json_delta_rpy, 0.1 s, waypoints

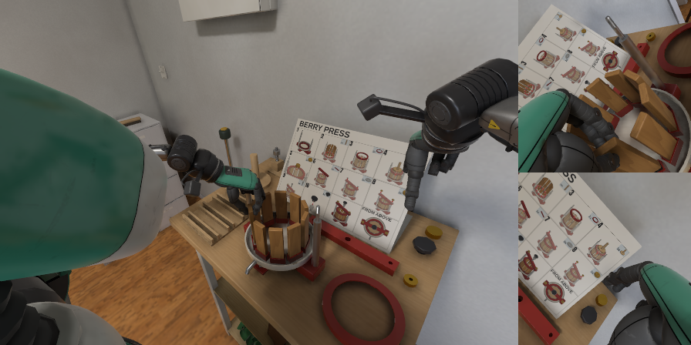R 559 -262 293, 0 0 -100, 100 -1 0, 96, tips 15 -12 123, 23 106 124, 6 106 125, -10 40 66, -21 39 60. L 491 64 174, 10 -6 -99, -59 80 -11, 5, tips 15 -35 124, 24 -55 125, 7 -55 125, -10 -42 56, -22 -42 51. Base. Camera 119 -205 580, 71 44 -54, 47 -88 -10

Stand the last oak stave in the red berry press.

{"right": {"position": {"x": 0.0, "y": 0.6, "z": 0.3}, "rotation": {"roll": -0.2, "pitch": 0.0, "yaw": 0.5}, "thumb": {"thumb_x": -0.1, "thumb_y": 0.3, "thumb_z": 0.1}, "index": {"index_x": -0.1, "index_y": 0.1, "index_z": -0.1}, "middle": {"middle_x": 0.1, "middle_y": 0.0, "middle_z": 0.0}, "ring": {"ring_x": 0.0, "ring_y": 0.2, "ring_z": 0.0}, "little": {"little_x": 0.6, "little_y": -1.2, "little_z": 0.9}}, "left": {"position": {"x": 0.3, "y": 0.0, "z": -5.4}, "rotation": {"roll": 0.0, "pitch": -0.1, "yaw": 0.0}, "grip": 0.00, "thumb": {"thumb_x": 6.8, "thumb_y": -44.8, "thumb_z": -27.5}, "index": {"index_x": -5.4, "index_y": 22.0, "index_z": -11.8}, "middle": {"middle_x": -2.9, "middle_y": 24.1, "middle_z": -15.2}, "ring": {"ring_x": -0.2, "ring_y": -0.2, "ring_z": -0.1}, "little": {"little_x": 0.5, "little_y": 0.4, "little_z": 0.3}}}
